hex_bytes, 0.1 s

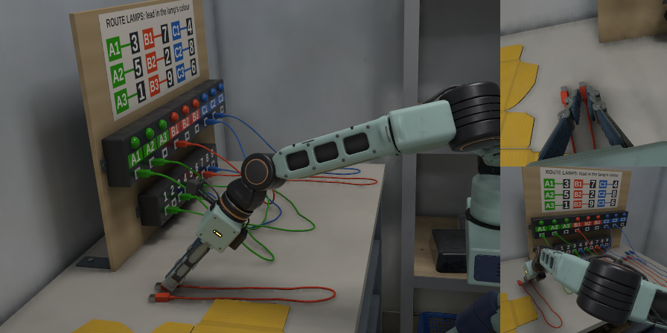R -183 544 990, -66 75 8, 11 -1 99, 14. Base. Camera 570, -2 32 95, 100 7 0

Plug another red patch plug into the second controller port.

8097FE7BB800800800FFA800800800
